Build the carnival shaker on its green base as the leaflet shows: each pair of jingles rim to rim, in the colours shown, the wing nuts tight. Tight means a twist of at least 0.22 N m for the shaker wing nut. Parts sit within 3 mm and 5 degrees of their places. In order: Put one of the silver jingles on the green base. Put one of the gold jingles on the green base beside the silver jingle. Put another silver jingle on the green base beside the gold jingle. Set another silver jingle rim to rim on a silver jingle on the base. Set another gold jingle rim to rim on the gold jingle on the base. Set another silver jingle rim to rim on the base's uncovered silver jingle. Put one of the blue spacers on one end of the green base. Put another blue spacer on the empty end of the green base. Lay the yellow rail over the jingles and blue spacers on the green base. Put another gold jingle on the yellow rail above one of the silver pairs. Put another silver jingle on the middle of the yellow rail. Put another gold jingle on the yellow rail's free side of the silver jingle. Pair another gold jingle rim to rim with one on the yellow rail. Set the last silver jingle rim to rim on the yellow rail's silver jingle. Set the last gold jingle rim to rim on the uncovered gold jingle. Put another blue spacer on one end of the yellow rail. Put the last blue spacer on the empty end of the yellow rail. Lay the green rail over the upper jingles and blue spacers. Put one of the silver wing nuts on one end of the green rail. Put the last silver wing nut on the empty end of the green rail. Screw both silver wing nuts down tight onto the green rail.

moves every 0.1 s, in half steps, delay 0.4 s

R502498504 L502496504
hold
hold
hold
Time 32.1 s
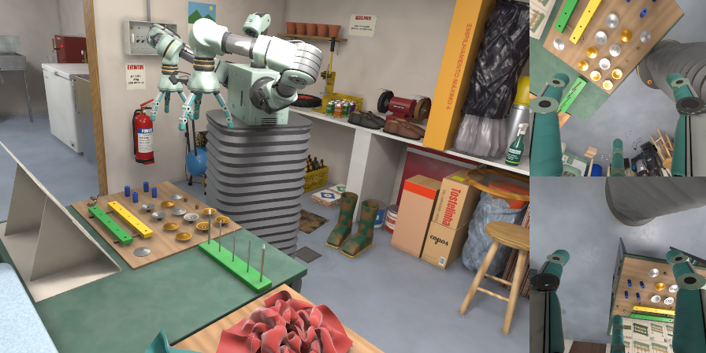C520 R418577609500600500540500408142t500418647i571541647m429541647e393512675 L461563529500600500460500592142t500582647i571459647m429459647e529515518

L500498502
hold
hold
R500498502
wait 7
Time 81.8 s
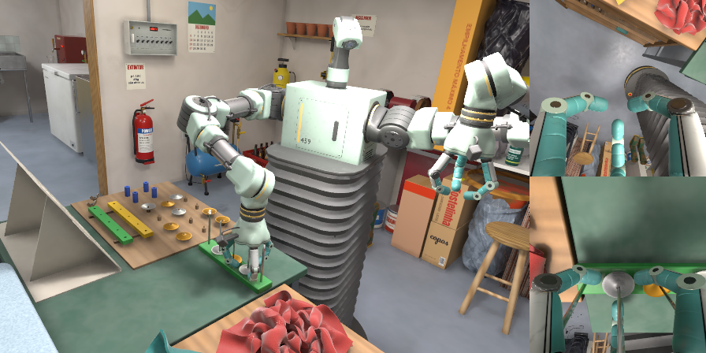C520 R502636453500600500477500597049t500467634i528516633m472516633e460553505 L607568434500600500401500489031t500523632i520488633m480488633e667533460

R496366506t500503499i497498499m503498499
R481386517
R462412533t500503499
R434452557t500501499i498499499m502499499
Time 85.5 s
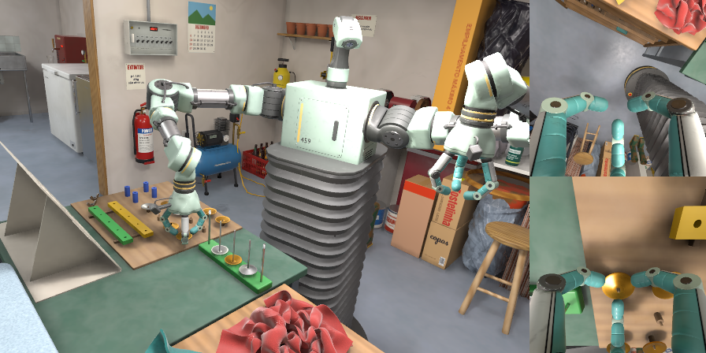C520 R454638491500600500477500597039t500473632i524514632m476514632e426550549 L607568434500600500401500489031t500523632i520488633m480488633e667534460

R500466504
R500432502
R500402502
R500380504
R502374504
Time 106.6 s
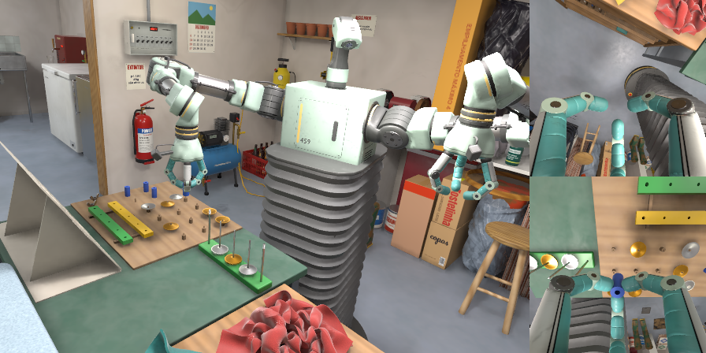C520 R457602494500600500477500597013t500485632i513507632m488507632e426534556 L607568434500600500401500489031t500523632i520488633m480488633e667534460

R603498406
R603498406
R605498406
R601496408
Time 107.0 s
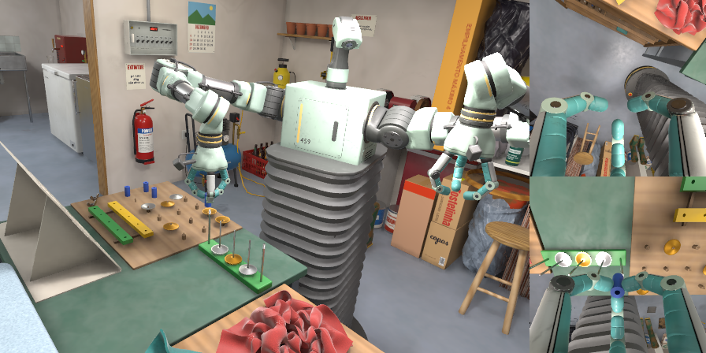C520 R475602477500600501477499597013t500485632i513507632m488507632e436533535 L607568434500600500401500489031t500523632i520488633m480488633e667534460

R600496410
R585496423
R568498441
R543498463
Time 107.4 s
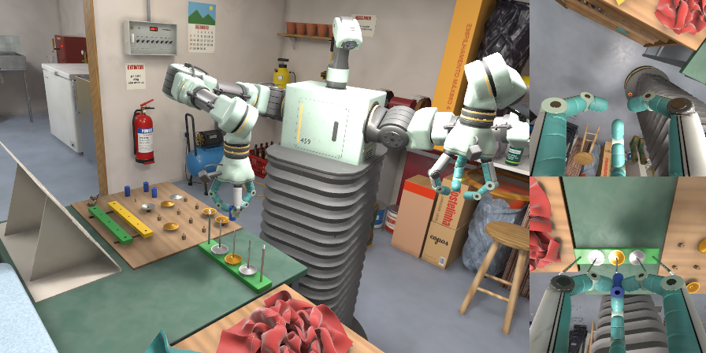C520 R490602463500600501477499597013t500485632i513507632m488507632e450534517 L607568434500600500401500489031t500523632i520488633m480488633e667534460

R521498482
hold
hold
hold
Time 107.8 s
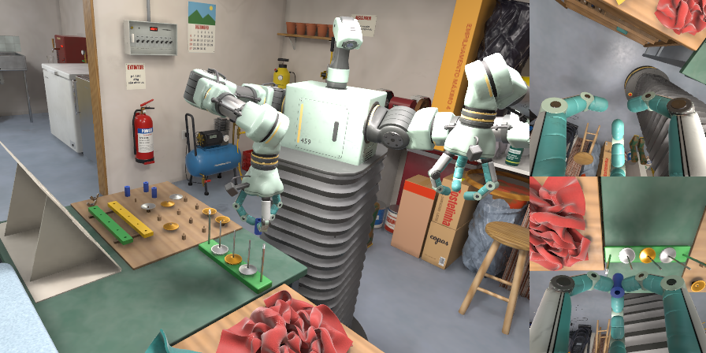C520 R506601448500600501477499597013t500485632i513507632m488507632e466535504 L607568434500600500401500489031t500523632i520488633m480488633e667534460

hold
hold
hold
hold
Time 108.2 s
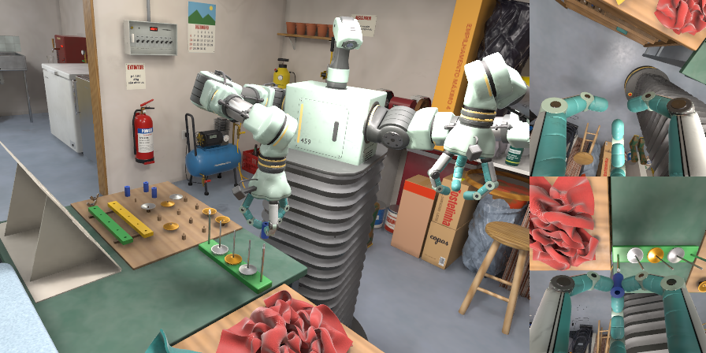C520 R510602444500600500477500597013t500485632i513507632m488507632e470535502 L607568434500600500401500489031t500523632i520488633m480488633e667533460

R498496506t500503498m504499498
hold
R498496504
hold
hold
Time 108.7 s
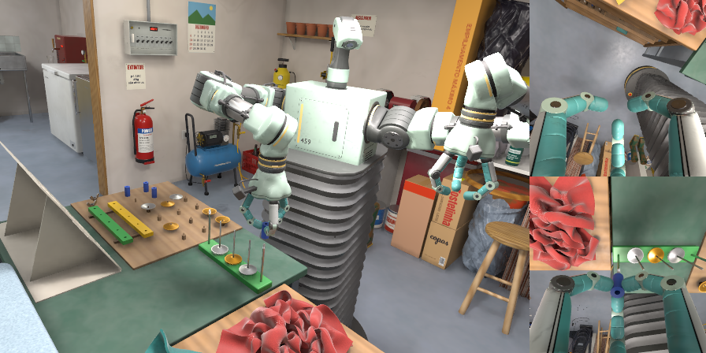C520 R510602444500600500477500597013t500485632i513507632m488507632e470535502 L607568434500600500401500489031t500523632i520488633m480488633e667534460

hold
R500508506498500500500
R503516508
R503524508
R500524506498500500500
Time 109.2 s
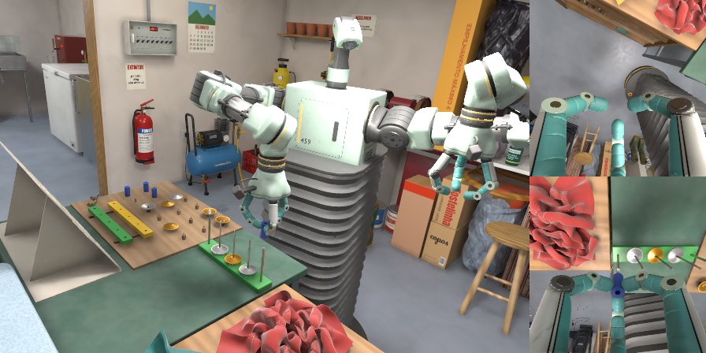C520 R510601444500600500477500597013t500485632i513507632m488507632e470535502 L607568434500600500401500489031t500523632i520488633m480488633e667534460

R498524504
R498526502
R498538504
R500554504
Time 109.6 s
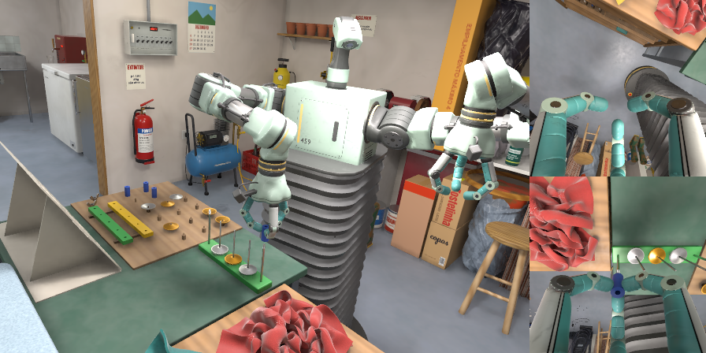C520 R510604445500600499477501597013t500485632i513507632m488507632e469537502 L607568434500600500401500489031t500523632i520488633m480488633e667534460

R500574504
R500586504
R500590502
R500584504
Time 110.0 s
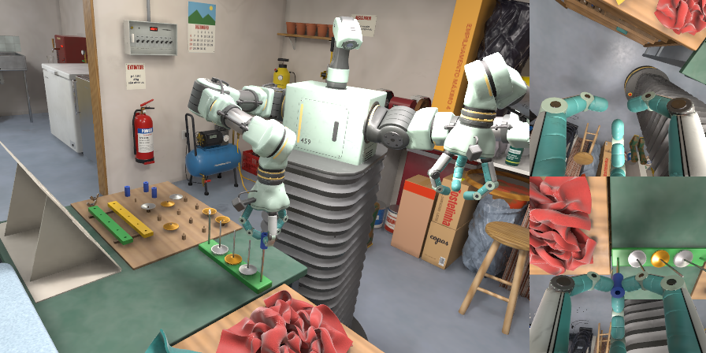C520 R510610444500600499477501597013t500485632i513507632m488507632e468540502 L607568434500600500401500489031t500523632i520488633m480488633e667534460

R500566502
R500546504t500502499m503499499
R498526504t500501500i499499500m501500500
R498512502t500499500i501500500m499500500
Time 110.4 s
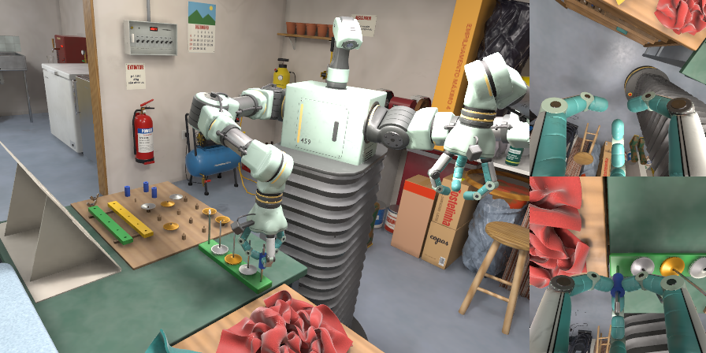C520 R510624444500600499477501597013t500485632i513507632m488507632e468549501 L607568434500600500401500489031t500523632i520488633m480488633e667534460

Rt500498500i502501500m498501500
Rt500496499i503502499m497502499
R500498504t500495500i504502500m496502500
Rt500495500i505503500m495503500
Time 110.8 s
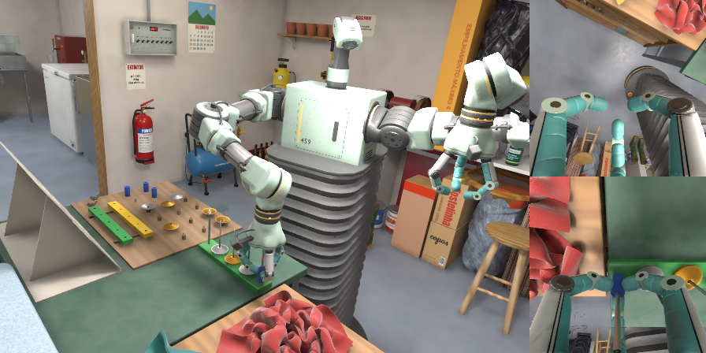C520 R510633445500600499477501597014t500485632i513508632m488508632e469555500 L607568434500600500401500489031t500523632i520488633m480488633e667534460

Rt500496501i504502501m496502501
Rt500498501m497502501
R500486502
R500468502
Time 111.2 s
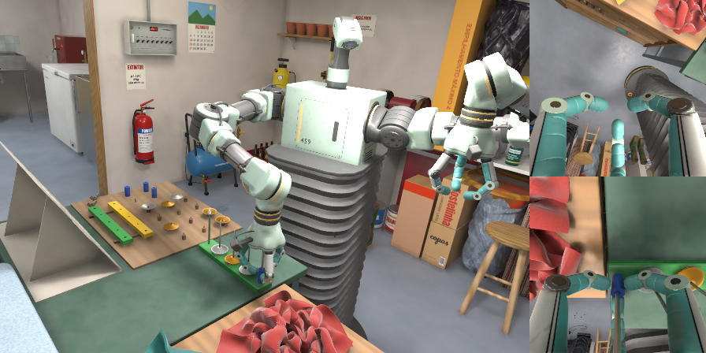C520 R510633444500600499477501597022t500480632i517509632m484509632e469556500 L607568434500600500401500489031t500523632i520488633m480488633e667534460

R500438502
R498406504
R498382504
R496372506
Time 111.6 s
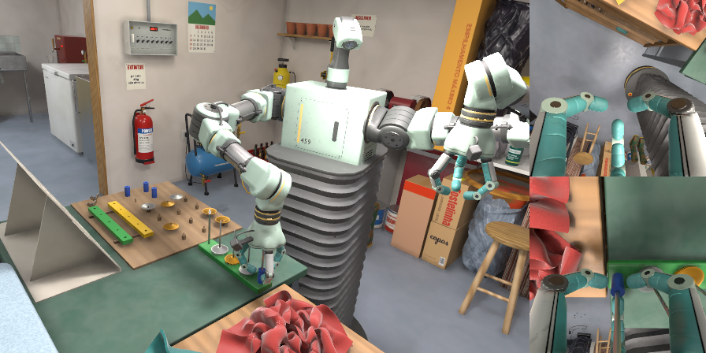C520 R510632444500600499477501597029t500477633i520511632m481512633e469556500 L607568434500600500401500489031t500523632i520488633m480488633e667534460

R489384517t500499500i501501500m499500500
R473410536
R450444562
R430474583
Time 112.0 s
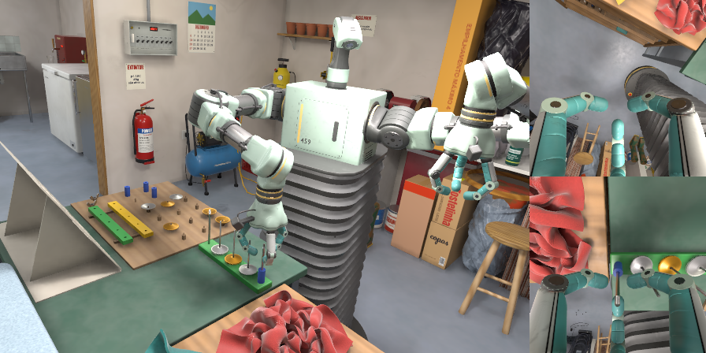C520 R510617444500600498477502597029t500477633i520511632m481512633e468547501 L607568434500600500401500489031t500523632i520488633m480488633e667534460

R417494600502500500500
R412502607
R412504609
R412504609
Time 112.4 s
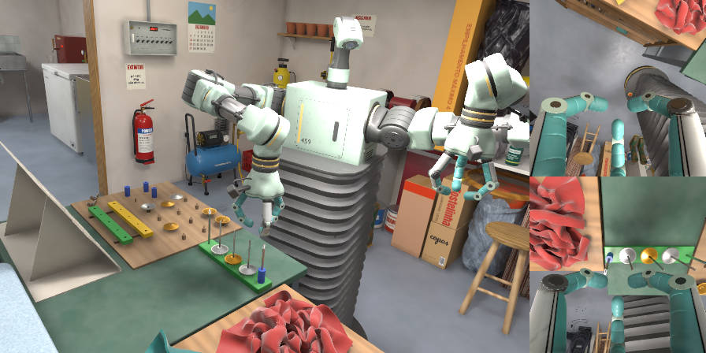C520 R507604449500600498477502597031t500476633i521512632m480512633e463535505 L607568434500600500401500489031t500523632i520488633m480488633e667534460

R412504609
R410504609502500500500
R410504609
R412504609
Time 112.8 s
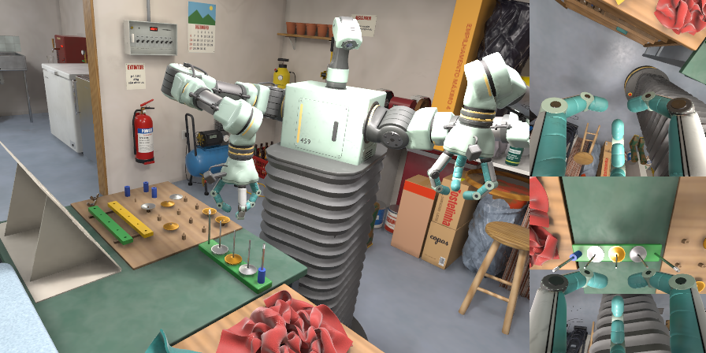C520 R492604466500600499477501597031t500476633i521512632m480512633e447534520 L607568434500600500401500489031t500523632i520488633m480488633e667534460

R412506609502500500500
R412510609
R412516607
R412522607
